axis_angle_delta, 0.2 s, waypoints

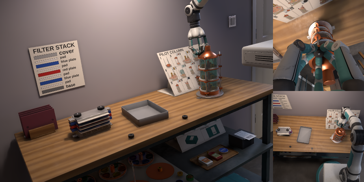R 617 18 254, -14 0 -99, -96 -25 14, 21, tips 0 -17 144, 17 -4 145, 12 16 147, -11 16 146, -18 -5 146. Base. Camera -537 1117 515, 84 -47 -28, -51 -85 -12

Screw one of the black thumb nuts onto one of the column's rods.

position: 0.0 0.0 2.0; rotation: 0.21 0.48 0.85 1.2; gripper: 2.5; thumb: 0.0 -0.2 0.0; index: 0.2 0.0 -0.1; middle: 0.1 0.1 -0.1; ring: -0.1 0.2 -0.1; little: -0.1 -0.1 -0.1
base: 0.0 0.0 0.0
